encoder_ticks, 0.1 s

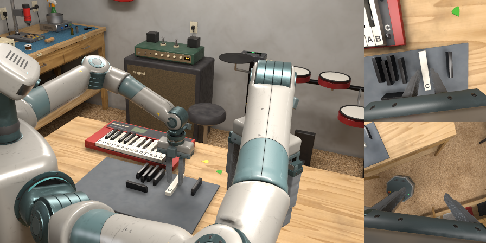R joints 165 72 -128 110 -58 115 -142, 387 -480 1272, 0 0 -100, 0 -100 0, 128. L joints 101 22 -119 90 -78 66 91, 649 112 897, 0 0 -100, 49 -87 0, 34. Torso joints 709. Base. Camera -162 -900 1776, 57 69 -44, 78 -63 2
3924,2864,594,3295,1385,3361,429,128,3203,2298,693,3067,1161,2794,3087,34,709,0,0,2048

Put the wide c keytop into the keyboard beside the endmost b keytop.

3924,2864,594,3295,1385,3361,429,128,3197,2297,690,3065,1155,2789,3089,34,709,0,0,2048
